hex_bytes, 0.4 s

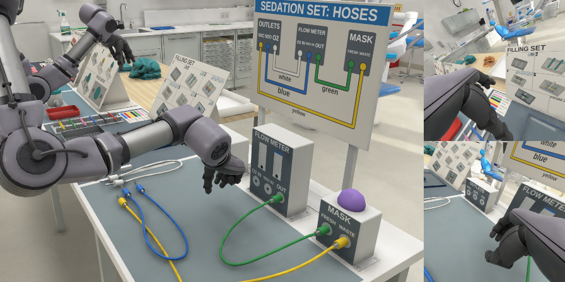R 8 472 818, -20 96 21, 62 -4 79, 28, tips 15 25 124, 22 68 125, 5 69 125, -11 40 66, -27 38 59. L -322 290 1409, 23 97 4, -10 6 -99, 96, tips 15 12 123, 26 -105 124, 5 -106 125, -16 -106 122, -40 -102 103. Base. Camera 1430, 0 39 92, 100 0 0

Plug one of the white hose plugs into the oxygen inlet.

BD882393B9BD846201B39800800800800800800800800800800800800800800800800800800800800800000800800800800800800800800800800800800800800800800800800
